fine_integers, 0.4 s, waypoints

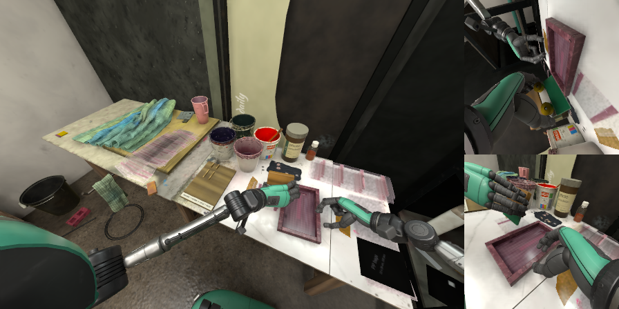R 466 -187 46, -8 53 -85, 89 42 17, 32, tips 15 21 125, 23 68 126, 7 69 125, -10 40 66, -21 39 59. L 507 -21 100, 89 -4 -44, 5 100 1, 83, tips 16 0 124, 21 -98 125, 4 -98 125, -12 -97 122, -27 -92 108. Base. Camera 140 25 595, 69 23 -69, 29 -96 -4
46649,-18702,4577,-14045,-23294,-6009,3232,1541,2123,12467,2336,6838,12560,660,6872,12540,-989,4049,6618,-2132,3862,5926,50722,-2146,10010,555,20312,-158,8315,1619,24,12430,2099,-9777,12475,418,-9805,12458,-1241,-9720,12161,-2714,-9201,10819,0,0,0

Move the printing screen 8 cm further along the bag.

48114,-18487,4587,-7677,-28201,-5321,1981,1561,3328,12163,2316,6314,12374,639,6411,12334,-989,4049,6489,-2086,3913,5880,50749,-2129,10075,552,20309,-159,6817,1633,-4376,11830,2013,-6375,12378,422,-9020,12452,-1220,-9029,12253,-2738,-9344,10806,-4,-7,-4
